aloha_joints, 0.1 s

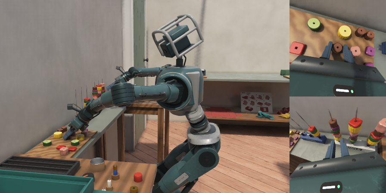R joints 102 80 -99 120 -111 35 28, 528 -281 950, 79 35 -50, 41 -91 -1, 16. L joints 105 59 -122 111 -135 48 75, 563 287 811, 69 1 -73, 2 -100 1, 35. Torso joints 259. Base. Camera -26 1418 1264, 17 -96 -21, -99 -17 0
[1.829, 1.029, -2.129, 1.929, -2.350, 0.835, 1.312, 0.32, 1.777, 1.402, -1.723, 2.099, -1.931, 0.612, 0.494, 0.15, 0.259, 0.000, 0.000, 0.000]

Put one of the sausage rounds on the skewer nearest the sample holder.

[1.829, 1.029, -2.129, 1.929, -2.350, 0.836, 1.313, 0.29, 1.777, 1.402, -1.723, 2.099, -1.932, 0.612, 0.494, 0.15, 0.259, 0.000, 0.000, 0.000]
